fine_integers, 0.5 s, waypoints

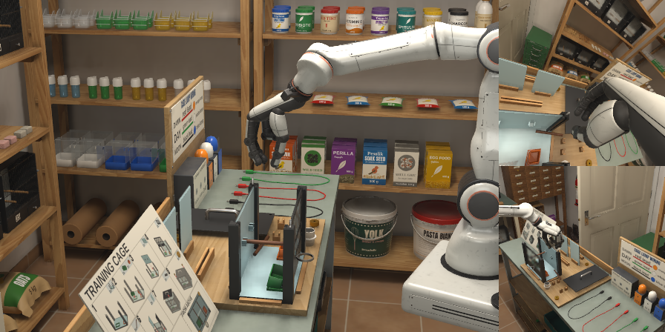R 585 112 281, 0 0 -100, 99 -11 0, 21, tips 22 45 177, 34 88 177, 9 88 178, -14 57 94, -30 56 85. Base. Camera -323 1701 889, 49 -81 -32, -86 -52 -1
58467,11200,28107,-23343,-20994,-11,2142,2155,4509,17675,3426,8778,17750,869,8785,17776,-1380,5711,9402,-2985,5555,8492,0,0,0

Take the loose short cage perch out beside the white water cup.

61051,6920,24107,-19768,-24026,-728,2226,2153,4513,17678,3424,8746,17748,867,8775,17775,-1390,5717,9405,-3002,5584,8462,-8,-36,-2
